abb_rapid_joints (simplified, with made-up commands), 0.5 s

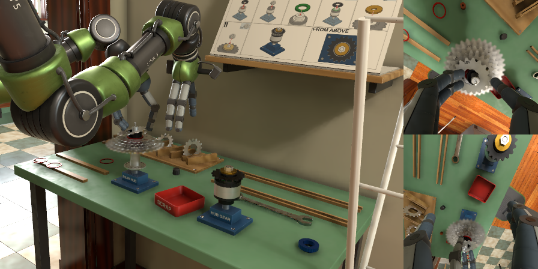R joints -23 21 99 10 -81 167, 584 12 200, 0 0 -100, -79 -61 0, 126, tips 0 -75 146, 12 74 147, -12 74 147. L joints -4 4 115 23 -85 148, 516 147 159, 0 0 -100, 75 -66 0, 47, tips 0 45 145, 12 -19 146, -12 -19 147. Torso joints 733. Base. Camera 50 -757 435, 58 76 -28, 80 -60 5
T_ROB_R: MoveAbsJ [-23.0,20.6,98.9,9.6,-80.6,166.9], v10, fine, tool0;
T_ROB_R: g_MoveTo 126.1;
T_ROB_R: Set_thumb [0.0,-74.9,145.6];
T_ROB_R: Set_index [11.5,73.7,146.7];
T_ROB_R: Set_middle [-11.5,73.7,146.7];
T_ROB_L: MoveAbsJ [-4.1,3.6,114.6,22.8,-84.7,147.8], v10, fine, tool0;
T_ROB_L: g_MoveTo 47.3;
T_ROB_L: Set_thumb [0.0,45.3,145.3];
T_ROB_L: Set_index [11.5,-19.2,146.4];
T_ROB_L: Set_middle [-11.5,-19.2,146.6];
Set_torso [732.8];
Set_base [0.0,0.0,0.0];

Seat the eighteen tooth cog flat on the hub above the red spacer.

T_ROB_R: Set_index [11.5,73.6,146.8];
T_ROB_R: Set_middle [-11.5,73.6,146.8];
T_ROB_L: g_MoveTo 38.2;
T_ROB_L: Set_thumb [0.0,44.8,145.3];
T_ROB_L: Set_index [11.5,-9.9,146.5];
T_ROB_L: Set_middle [-11.5,-9.9,146.6];
Set_base [0.1,0.1,0.0];
